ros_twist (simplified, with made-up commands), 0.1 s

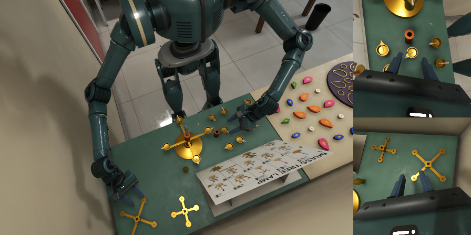R 560 -469 93, 56 21 -80, 35 -94 0, 37. L 413 38 62, -17 -51 -84, -95 32 0, 50. Base. Camera 691 -263 913, -45 8 -89, 36 93 -9

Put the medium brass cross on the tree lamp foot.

right_twist: {linear: {x: 0.069, y: -0.127, z: -0.054}, angular: {x: 0.00, y: -0.03, z: -0.61}}
right_gripper: {position: 0.037}
left_twist: {linear: {x: 0.000, y: 0.000, z: 0.000}, angular: {x: 0.00, y: 0.00, z: 0.00}}
left_gripper: {position: 0.050}
cmd_vel: {linear: {x: 0.000, y: 0.000}, angular: {z: 0.00}}
